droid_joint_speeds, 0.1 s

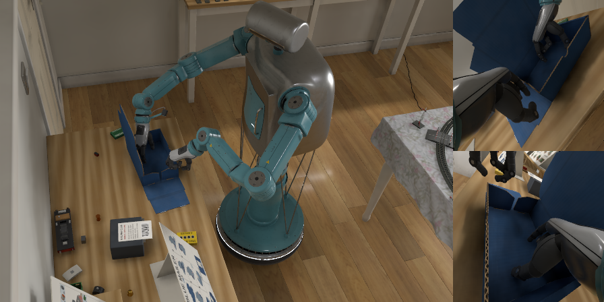R joints 65 16 -66 58 84 -54 -26, 566 -33 17, -18 12 -98, 54 84 0, 48, tips 16 3 124, 16 87 125, 6 45 63. L joints 64 44 -78 120 30 -73 64, 472 130 73, 1 0 -100, -97 24 -1, 7, tips 16 -31 113, 17 -63 112, 6 -44 69. Torso joints 298. Base. Camera 744 1349 1453, -25 -66 -71, -96 29 7

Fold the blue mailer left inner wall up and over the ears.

[0.00, -0.01, 0.01, -0.03, 0.01, 0.00, -0.02, 0.65, 0.006, -0.010, -0.001, -0.001, 0.011, -0.001, 0.000, 0.000, 0.000, 0.13, 0.37, 0.04, -0.12, 0.45, 0.76, -0.86, 0.70, -0.007, 0.051, 0.027, -0.009, -0.052, 0.013, 0.000, 0.000, 0.000, 0.000, 0.000, 0.000, 0.00]
